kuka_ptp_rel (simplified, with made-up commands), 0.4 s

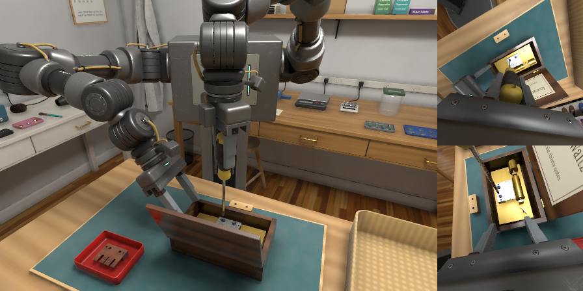R joints 102 36 -106 116 -43 -2 101, 525 -89 82, 22 54 -81, 93 -37 0, 60. L joints 134 -9 -130 79 -51 51 -62, 543 -4 220, 0 0 -100, 89 46 0, 32. Torso joints 679. Camera 1002 -7 488, -88 -2 -47, -1 100 -1

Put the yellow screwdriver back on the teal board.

R: PTP_REL {A1 5.63, A2 5.58, A3 3.63, A4 7.09, A5 -1.81, A6 3.13, A7 4.52}
R: GRIP(54.7)
L: PTP_REL {A1 -2.81, A2 3.42, A3 6.81, A4 -4.21, A5 -7.51, A6 2.57, A7 19.96}
L: GRIP(0.4)
